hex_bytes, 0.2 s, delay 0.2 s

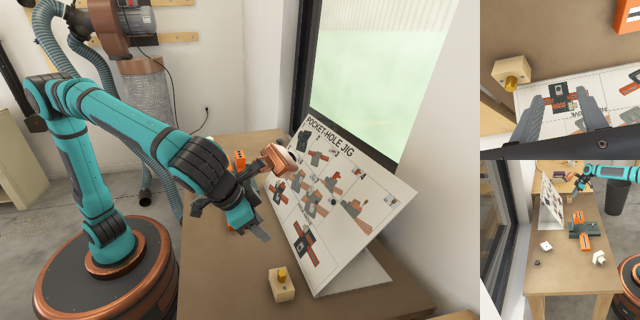R 35 399 371, 51 85 12, -22 -1 98, 44. Camera 512, -2 50 86, 100 4 0

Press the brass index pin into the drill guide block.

7F86DC87C88D8098C7995
